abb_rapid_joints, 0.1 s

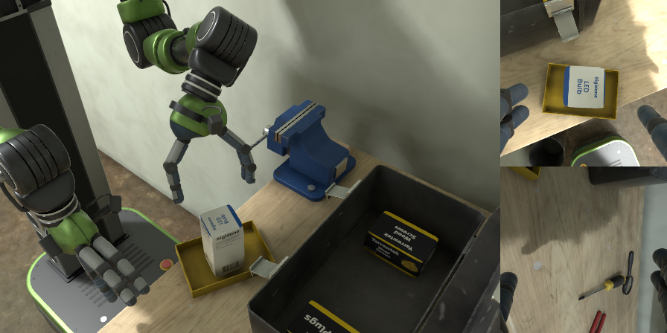R joints 0 3 109 0 -103 0, 596 -222 115, 76 0 -65, 65 0 76, 126, tips 0 -75 146, 12 74 147, -12 74 147. L joints -15 19 101 45 -100 85, 594 -11 182, 39 -19 -90, -45 -90 0, 105, tips 0 62 145, 12 -60 147, -12 -61 146. Torso joints 726. Camera 986 -370 713, -48 55 -68, 76 65 -1
T_ROB_R: MoveAbsJ [0.1,3.4,109.5,0.1,-103.4,0.0], vmax, fine, tool0;
T_ROB_R: g_MoveTo 126.1;
T_ROB_R: Set_thumb [0.0,-74.9,145.6];
T_ROB_R: Set_index [11.5,73.7,146.7];
T_ROB_R: Set_middle [-11.5,73.7,146.7];
T_ROB_L: MoveAbsJ [-15.3,18.8,101.1,44.8,-99.6,85.4], vmax, fine, tool0;
T_ROB_L: g_MoveTo 105.4;
T_ROB_L: Set_thumb [0.0,61.8,145.3];
T_ROB_L: Set_index [11.5,-60.4,146.6];
T_ROB_L: Set_middle [-11.5,-60.9,146.3];
Set_torso [726.4];

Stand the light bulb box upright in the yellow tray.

T_ROB_R: Set_thumb [0.0,-74.8,145.6];
T_ROB_R: Set_index [11.5,73.6,146.8];
T_ROB_R: Set_middle [-11.5,73.6,146.8];
T_ROB_L: MoveAbsJ [-15.3,18.9,102.0,44.9,-100.5,86.2], vmax, fine, tool0;
T_ROB_L: g_MoveTo 105.6;
T_ROB_L: Set_thumb [0.0,62.1,145.2];
T_ROB_L: Set_index [11.5,-60.8,146.5];
T_ROB_L: Set_middle [-11.5,-61.2,146.1];
